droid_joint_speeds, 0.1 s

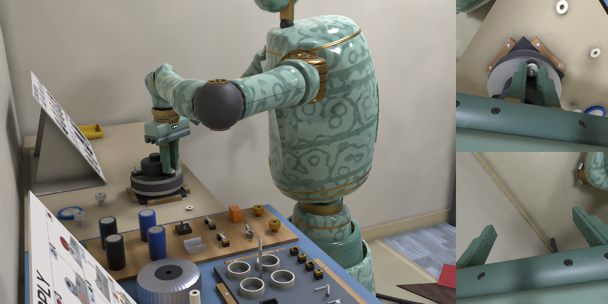R joints 57 22 123 126 83 131 -22, 34 -523 752, -2 -1 -100, 0 100 -1, 110. L joints 104 57 -92 126 125 -108 65, 423 231 903, 0 0 -100, 62 78 0, 16. Torso joints 237. Base. Camera 269 1375 1328, 1 -95 -32, -100 0 -3

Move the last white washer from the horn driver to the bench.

[0.00, -0.02, -0.01, -0.01, 0.01, -0.01, 0.03, 0.00, 0.29, -0.34, 0.05, -0.17, 0.42, -0.19, 0.01, 1.00, 0.000, 0.000, 0.000, 0.00]
